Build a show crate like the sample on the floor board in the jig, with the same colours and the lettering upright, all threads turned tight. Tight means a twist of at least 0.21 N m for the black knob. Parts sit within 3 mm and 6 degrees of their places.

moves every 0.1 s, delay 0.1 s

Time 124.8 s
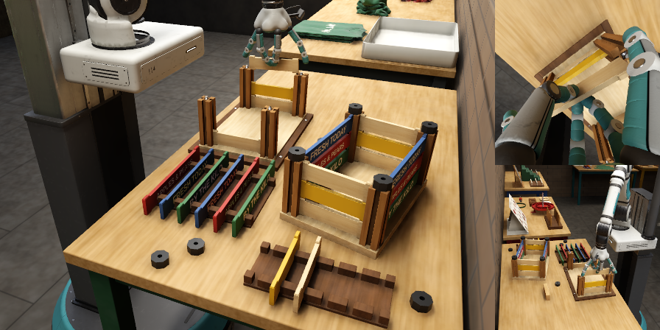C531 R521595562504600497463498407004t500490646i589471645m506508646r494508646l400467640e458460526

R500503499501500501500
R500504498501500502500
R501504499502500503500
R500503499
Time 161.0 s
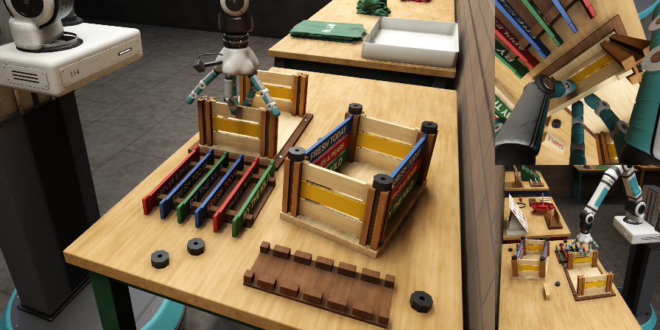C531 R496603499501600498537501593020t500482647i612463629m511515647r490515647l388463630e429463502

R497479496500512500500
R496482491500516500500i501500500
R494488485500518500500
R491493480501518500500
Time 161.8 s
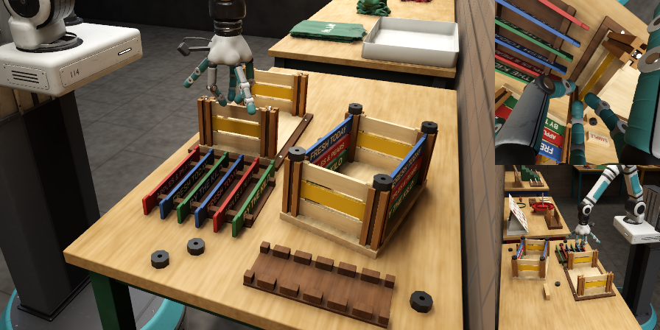C531 R491595486500600499577500564020t500482647i613463629m511514647r490515647l387464629e420459498

R491498477500518500500
R491500477500518500500
R490501478500518500500
R490502479500518500500
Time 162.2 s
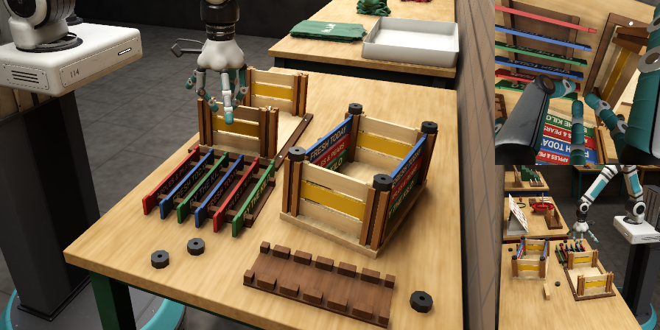C531 R487595476500600500592500540020t500482647i613463629m511514647r490515647l387463629e419459495

R490504479500518500500
R491508479500518500500
R491511480500518500500
R492513483500518500500
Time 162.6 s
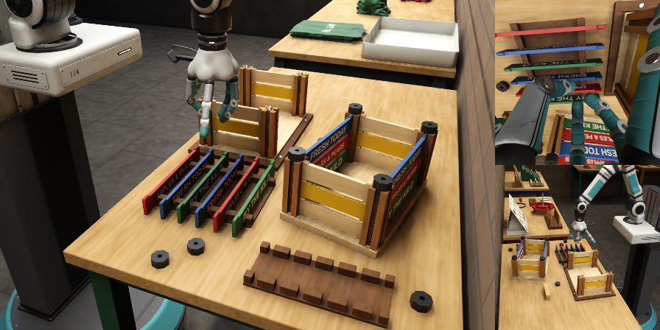C531 R484598467500600500599500513020t500482647i613463629m511514647r490515647l387463629e420460491

R493516485500518500500
R494518488500518500500
R496520491499518500500
R496520493499517500500
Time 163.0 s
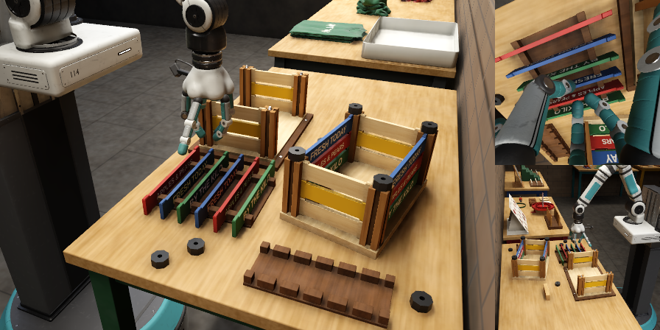C531 R482607462499600500599500485020t500482647i613463629m511515647r490515647l387463629e425463487

R497520495500516499500
R498517498500513499500
R498513499500509500500
R499507500500504500500
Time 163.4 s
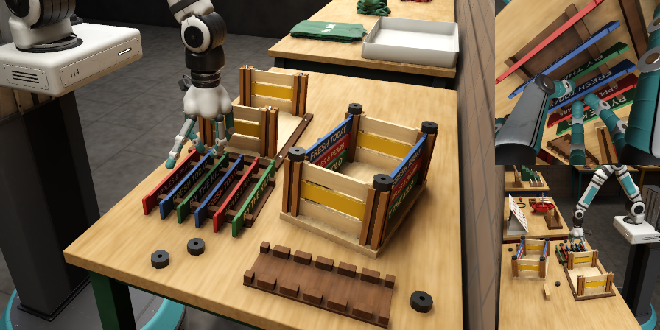C531 R481615461500600500594500465020t500482647i613463629m511515647r490515647l387463629e430467484

R499502500
hold
hold
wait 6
R497506495
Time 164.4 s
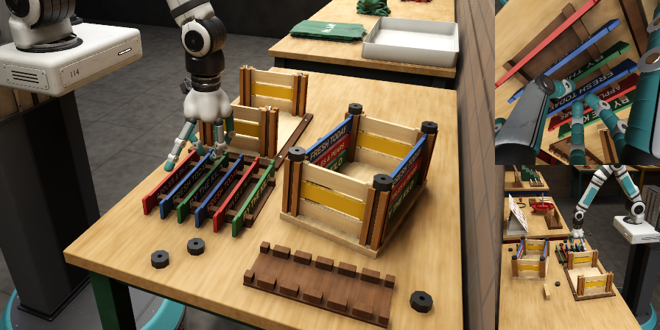C531 R481615461500600500594500465020t500482647i613463629m511515647r490515647l387464629e431467483

R495513490
R494519487500501500500
R494521487
R496520491
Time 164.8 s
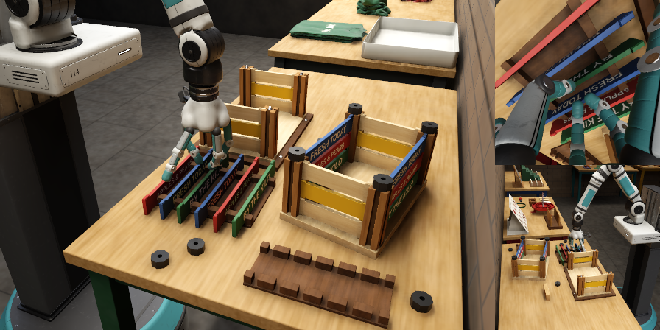C531 R479623456500600500594500465020t500482647i613463629m511515647r490515647l387464629e435471478

R498518496t500502500m498498500r501498500
R498514499t500505500m496496500r503496500
R498510500t500505500m496496500r503496500
R499505500t500505500m496495500r503495500
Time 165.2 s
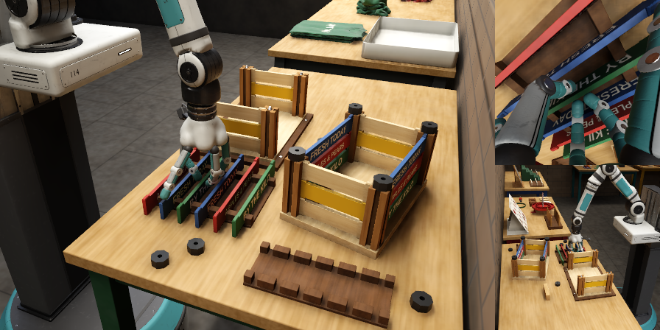C531 R479629455500600500594500465015t500484647i613463629m509513647r491513647l387463629e439475475

Rt500505500m497495500r503495500
Rt500505500m497495500r503495500
Rt500500499
R499499500t500509494i497501502m494492494r506493494l503501503
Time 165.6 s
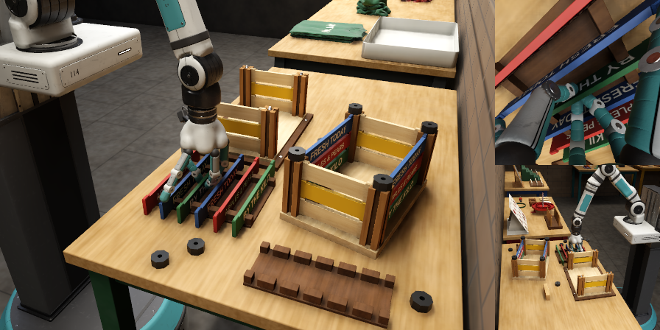C531 R479630455499600500594501465007t500488648i614463628m507509649r493509648l386463628e440476475

R499491500t500517488i495502505m490486488r510487489l506502505
R499480500t500524483i494502505m487482483r513483484
R498464502t500523484i494502505m487483485r512484486l506502505
R499452504t500522485i494502505l506502505
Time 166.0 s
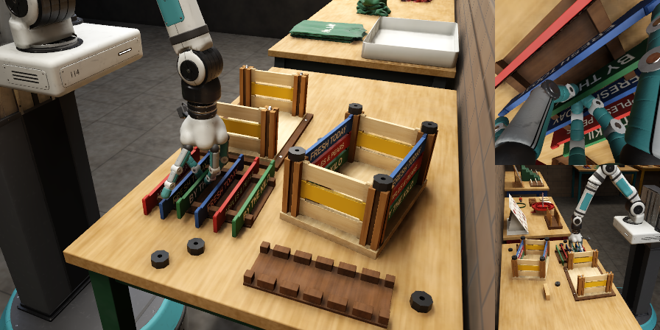C531 R479624455500600500594500465004t500489646i609465632m506507646r494507646l391465632e434470479

R500447508i494502505m488484487l506502505
R501447514i494502505l506502505
R502451522i494502504l506502504
R503456529i494502504l506502504
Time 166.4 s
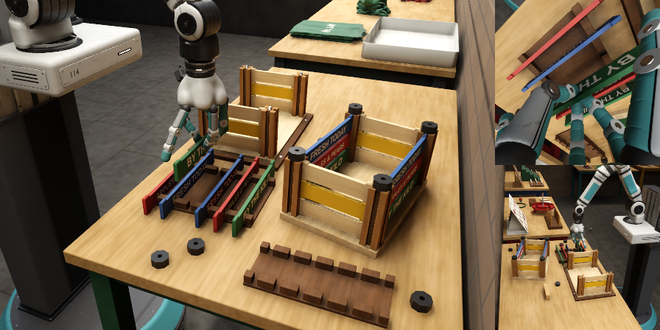C531 R480599461500600499594500465004t500490646i602467638m506508647r494508646l398467638e418460489

R504464537501501500500i493502504l507502504
R505472545i493502504l507502504
R505483550i494502503l507502504
R506491552i495501503l507502503
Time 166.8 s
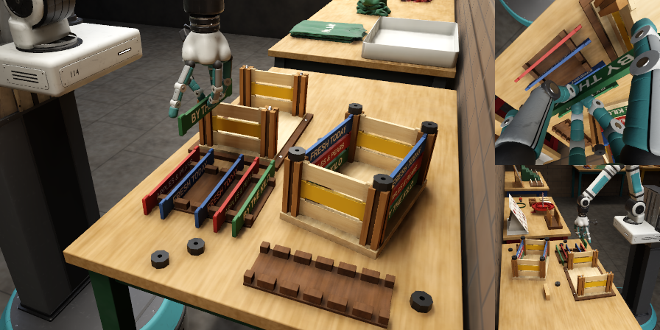C531 R482587478500600500593500464004t500490646i595469642m506508647r494508646l405469642e408455498

R506496553i495501502
R506499554501501500500
R506500554
R506501554
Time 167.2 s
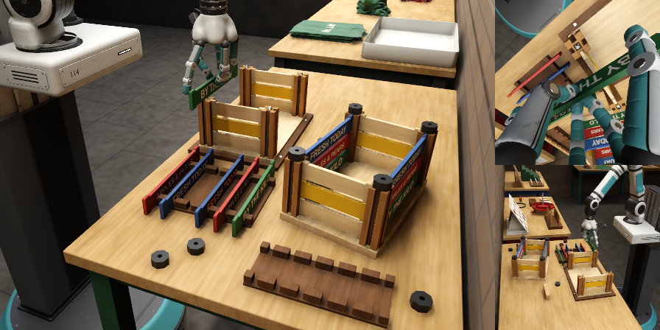C531 R484585501500600499593500463004t500490646i589471645m506508647r494508646l411471645e408455503

R506502553
R506502553
R506504551
R506506547501501500500
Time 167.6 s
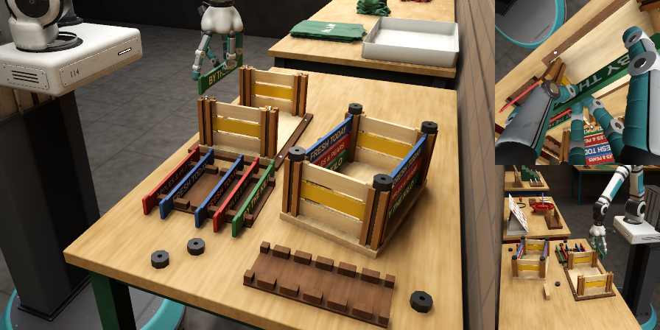C531 R487587527500600499593500463004t500490646i589471645m506508647r494508646l411471645e413457509

R504507534
R502507519
R500504507
R499501501
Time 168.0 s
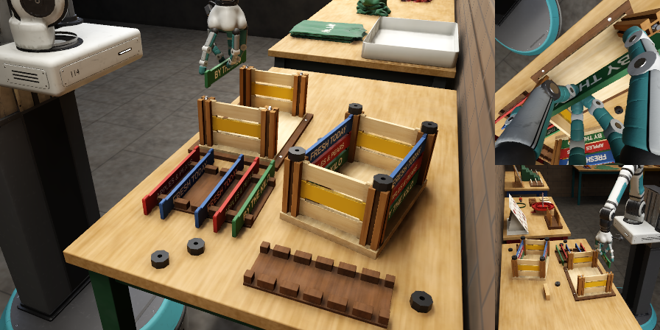C531 R489589538500600500593500462004t500490646i589471645m506508647r494508646l411471645e417459513

hold
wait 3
Rt500522484r511484487
hold
hold
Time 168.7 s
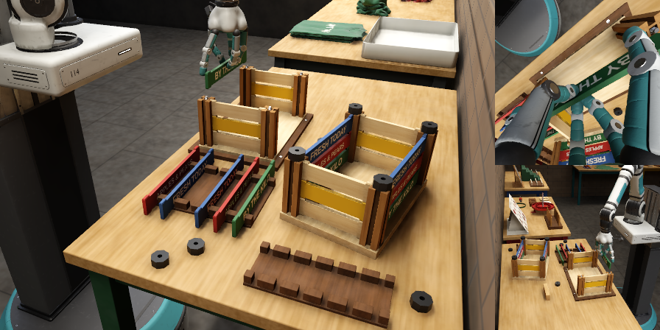C531 R489589538500600500593500462004t500490646i589471645m506508647r494508646l411471645e417459513

R499505500502499499500
R499511500504499498500
R500510499503500498500
R500507499
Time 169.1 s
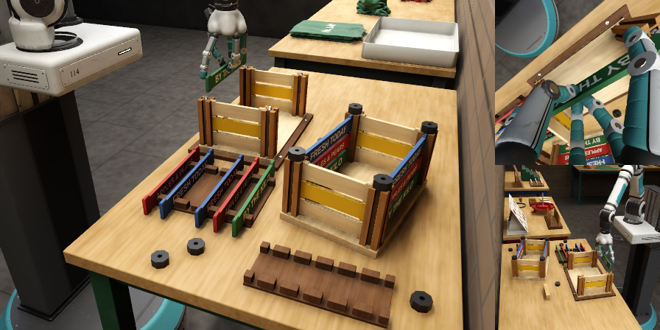C531 R489593538502600504593500463004t500490645i589471645m506508647r494508646l411471645e418459513

R498505499
R498503499
R498502499
R499502499
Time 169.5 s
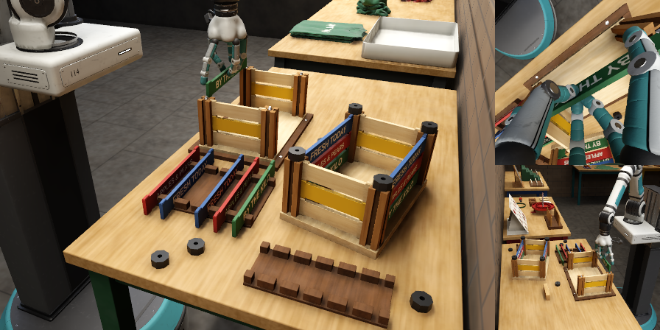C531 R489595538502600504593500463004t500490645i589471645m506508647r494508646l411471645e420460513

R499503499
R499503499499500500500
R499504500
R499504501498500501500
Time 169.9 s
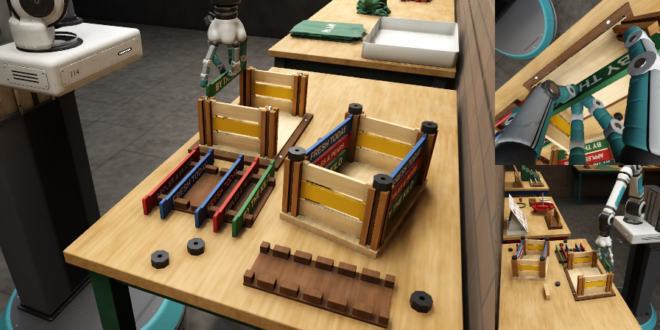C531 R489597538502600503593500463004t500490645i589471645m506508647r494508646l411471645e421460514

R499502500
R499500500
hold
R499499499
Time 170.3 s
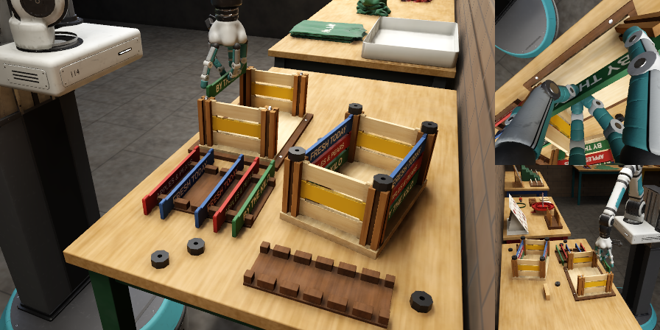C531 R489598538501600502593500463004t500490645i589471645m506508647r494508646l411471645e422461515

R499500499
R499503499
R499508499
R499517499
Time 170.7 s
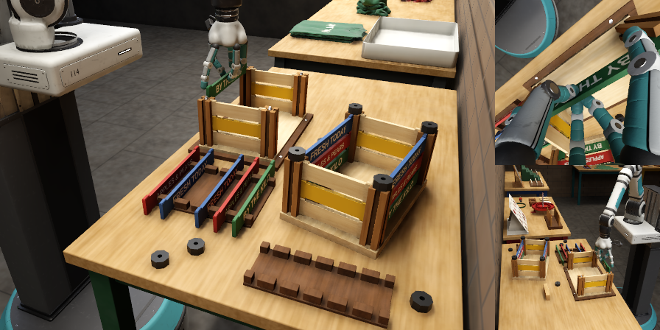C531 R489599538501600502593500463004t500490645i589471645m506508647r494508646l411471645e423461515

R499525500
R499527500
R499527500
R499527499
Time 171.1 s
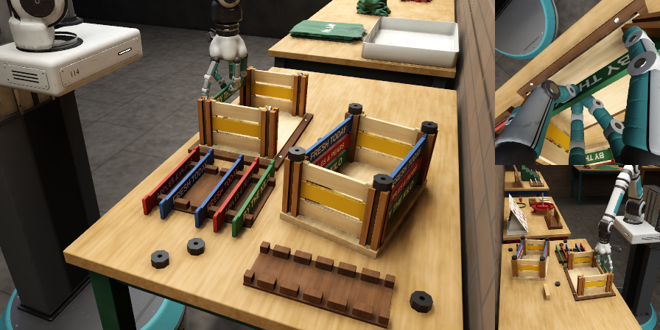C531 R489610538501600501593500463004t500490645i589471645m506508647r494508646l411471645e432466518

R499527499
R499527499
R499526499
R498517500
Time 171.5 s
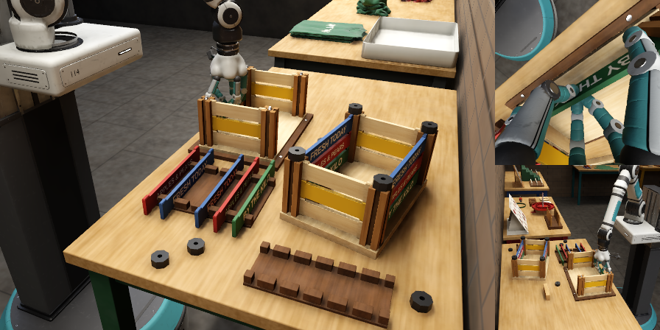C531 R489623538501600501593500463004t500490645i589471645m506508647r494508646l411471645e441473521

R498507500
hold
R499500499t500523484m489484488
hold
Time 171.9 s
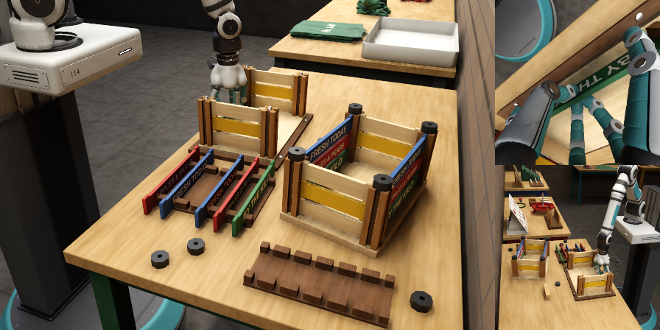C531 R489626538501600502593500463004t500490645i589471645m506508647r494508646l411471645e442474521

hold
Rt500517488m491488491r508488491
Rt500506496m497496497r503496497
Rt500499500m501500500r500499500
Rr500500499
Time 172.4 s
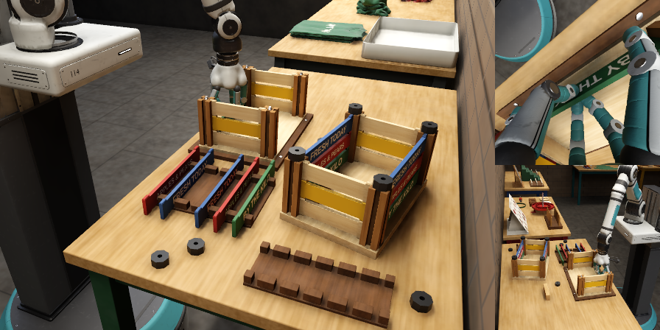C531 R489626538501600502593500463006t500489646i589471645m506509647r493509647l411471645e442474521

Rt500499500m500500499r500500499
Rm500501499r499501499
Rt500497500i503499499m502503500r498503500l497499499
Rt500494500i510497495m504505500r497505500l490497495
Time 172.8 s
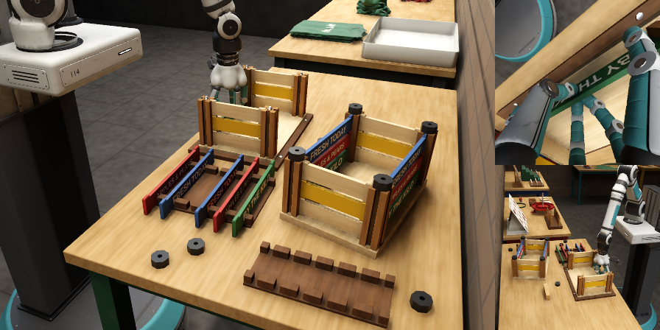C531 R489626538501600502593500463010t500487646i590471645m507510647r492510646l411471645e442474521

Rt500493500i513496492l487496493
Rt500496500i513496492l487496492
Rt500500501i513496491l488496491
Ri510497493m500501500l490497492
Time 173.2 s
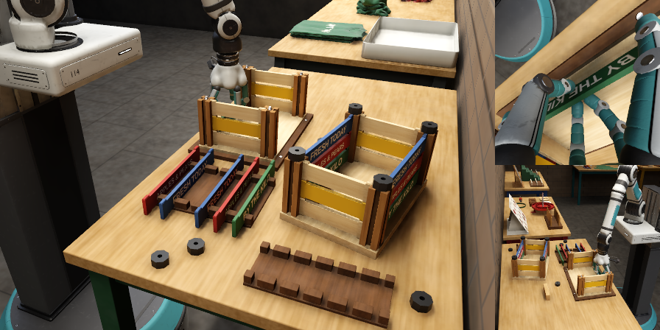C531 R489626538501600502593500463020t500481646i604466636m511514647r490514646l397466637e442474521

Rt500501500i508498493l492497494
Rl494498495
Ri502499498
R499497500i502499498
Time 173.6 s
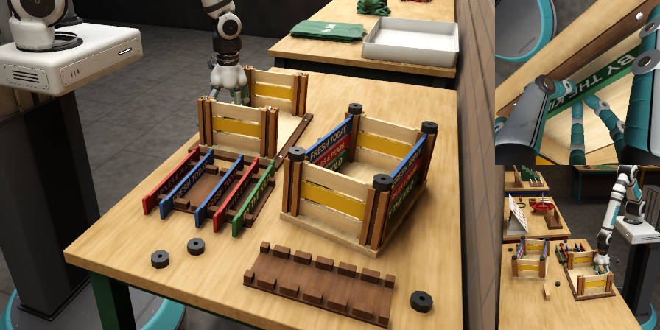C531 R489626538501600502593500463020t500482646i609465633m510515647r490514646l388464630e442474521

R499490500
R498480499i503499497
R498465499
R499452499
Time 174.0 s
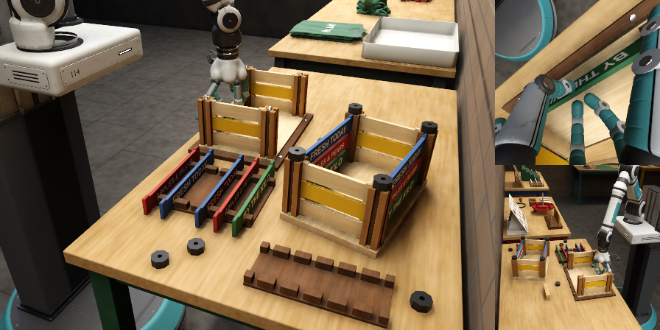C531 R489618538501600502593500463020t500482646i610464632m510515647r490514646l388463629e436469519

R498447498i503499497
R496450493
R490463477499499500500
R484478460
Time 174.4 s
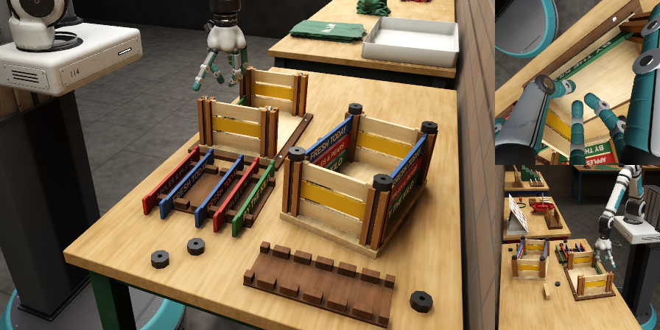C531 R487598533501600501593499463020t500482646i611464631m510515647r490514646l388463629e420460513

R481489451
R480495449
R480497449
R480498450499500501500
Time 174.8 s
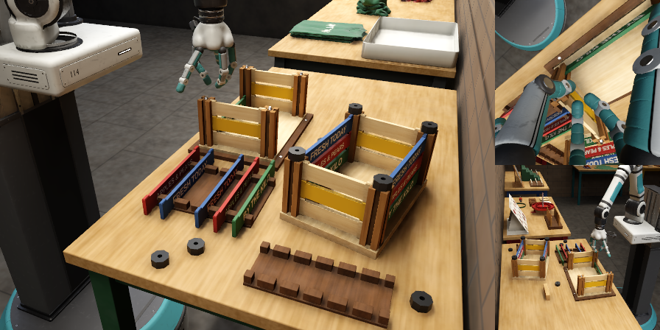C531 R479594512501600502593499464020t500482646i611464631m510515647r490514646l388463629e410456505

R479500450
R479503449
R480506449499499500500
R481510450
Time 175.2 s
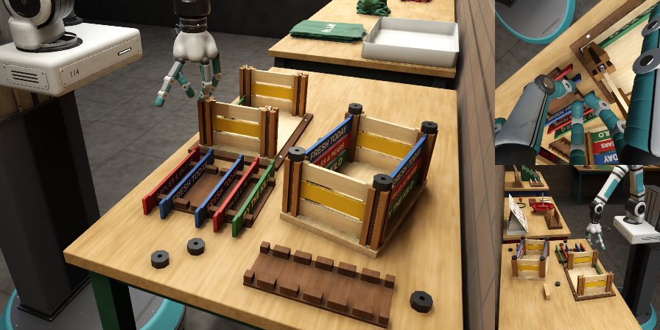C531 R470596487501600501593500464020t500482646i611464631m510515647r490514646l388463629e405455500

R481516452
R483524456
R486533465
R490537475
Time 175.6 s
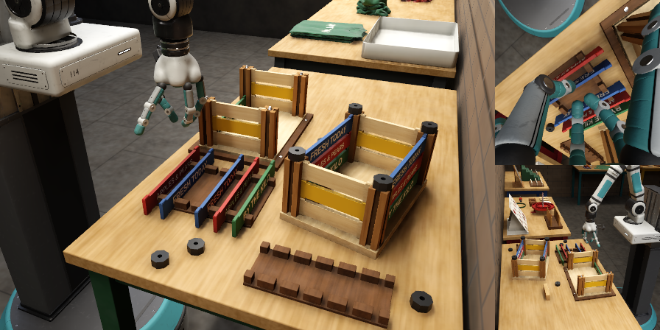C531 R464605471501600501593500464020t500482646i611464631m510515647r490514646l388463629e412457492

R495531486
R497521495499499500500
R498510499
R499502500499500500500
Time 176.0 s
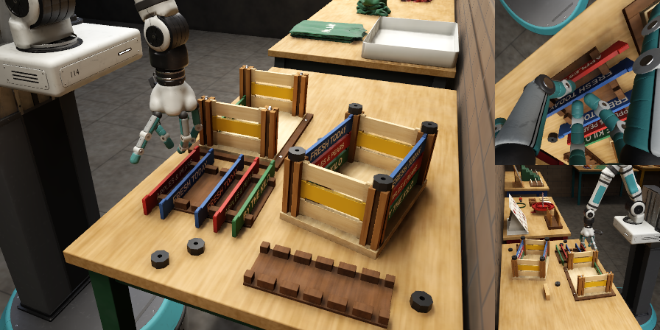C531 R462615468500600501594500465020t500482646i611464631m510515647r490514646l388463629e421461487

hold
hold
hold
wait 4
R497506495
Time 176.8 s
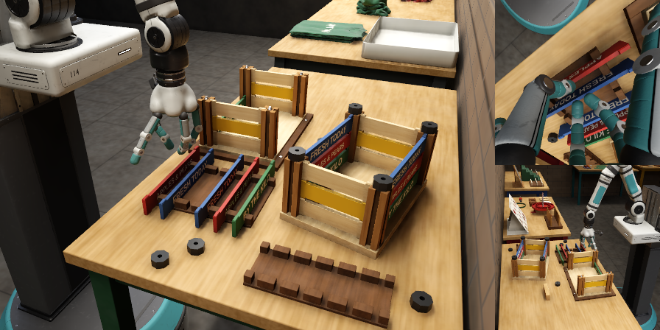C531 R463615468500600500594500465020t500482646i611464631m510515647r490514646l388463629e421461487

R495513491
R494518487
R494521486
R495521491
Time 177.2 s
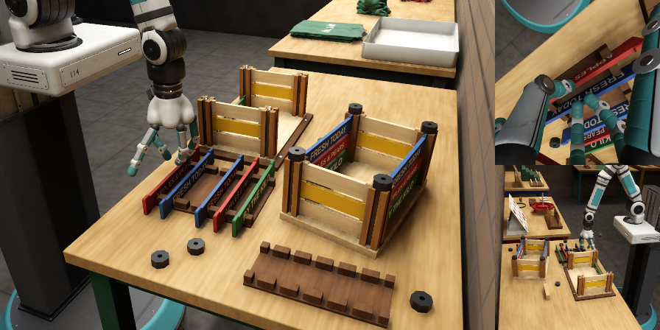C531 R461623463500600500594500465020t500482646i611464631m510515647r490514646l388463629e427466481

R497518496t500501500m499498500r501499500
R499514499t500504500m497495500r503496500
R499510500
R499505500t500504500m497495499r503496500
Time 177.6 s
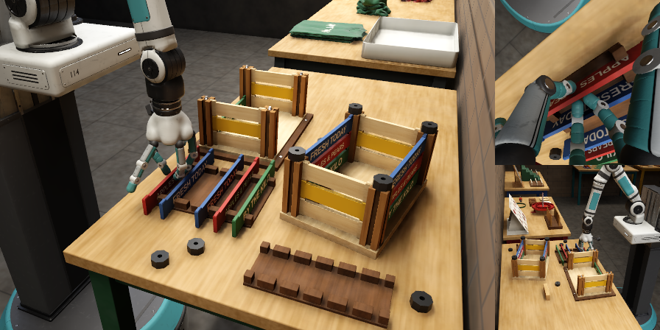C531 R460630462500600500594500465013t500485646i611464631m509512647r491512647l388463629e433470477

Rt500504500m496495499r503496500
Rt500504500m497495500r503496500
Rt500505500m498498500r503496500
R499497500t500499500m500500499r504495500
